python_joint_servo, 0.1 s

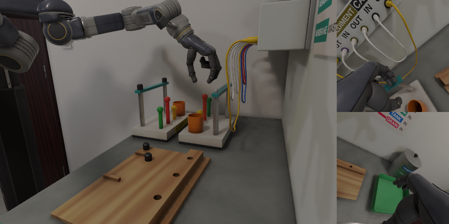R joints -47 78 44 93 -56 -103 -24, 542 -106 339, 0 0 -100, 100 0 0, 96, tips 15 -12 123, 21 106 124, 4 106 125, -13 107 122, -28 104 102. L joints 59 99 -96 73 75 -58 39, 614 428 227, -2 5 -100, -94 -34 0, 33, tips 15 -23 124, 23 -71 125, 6 -71 125, -10 -40 66, -21 -39 59. Torso joints 625. Base. Camera 1027 -134 312, -69 68 -27, 71 71 -4
right.servo_j([-0.827, 1.367, 0.776, 1.622, -0.972, -1.790, -0.428])
right.gripper.move(0.096)
right.move_thumb(0.015, -0.012, 0.123)
right.move_index(0.021, 0.106, 0.124)
right.move_middle(0.004, 0.106, 0.125)
right.move_ring(-0.013, 0.107, 0.122)
right.move_little(-0.028, 0.104, 0.102)
left.servo_j([1.034, 1.735, -1.684, 1.267, 1.317, -1.010, 0.689])
left.gripper.move(0.033)
left.move_thumb(0.015, -0.023, 0.124)
left.move_index(0.023, -0.071, 0.125)
left.move_middle(0.006, -0.071, 0.125)
left.move_ring(-0.010, -0.040, 0.066)
left.move_little(-0.021, -0.039, 0.059)
torso.move(0.625)
base.move(0.000, 0.000, 0.000)

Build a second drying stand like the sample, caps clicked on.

right.servo_j([-0.827, 1.370, 0.774, 1.619, -0.974, -1.791, -0.426])
left.servo_j([1.014, 1.706, -1.692, 1.408, 1.210, -1.039, 0.881])
left.move_middle(0.006, -0.070, 0.125)
left.move_ring(-0.010, -0.041, 0.065)
torso.move(0.624)
